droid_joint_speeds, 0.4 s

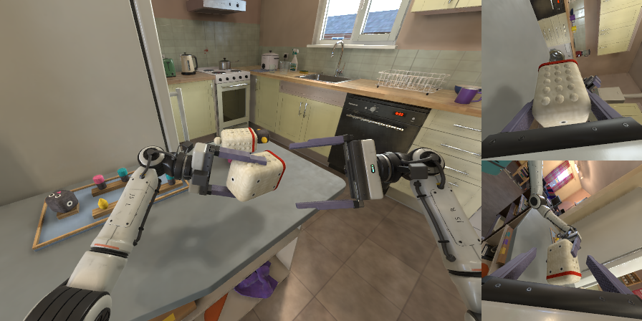R joints 23 38 10 97 -66 87 -106, 478 -218 188, 24 96 -15, 63 -4 77, 128. L joints 52 -5 -17 62 -95 86 24, 535 -131 147, -15 -96 -23, -3 -23 97, 102. Torso joints 372. Base. Camera 158 -17 453, 83 -16 -54, -19 -98 0

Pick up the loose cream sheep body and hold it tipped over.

[0.34, -0.33, -0.19, -0.66, -0.04, 0.13, -1.00, 0.00, -0.15, -0.06, 0.13, 0.08, 0.23, -0.01, 0.50, 0.28, 0.000, 0.000, 0.000, 0.000]
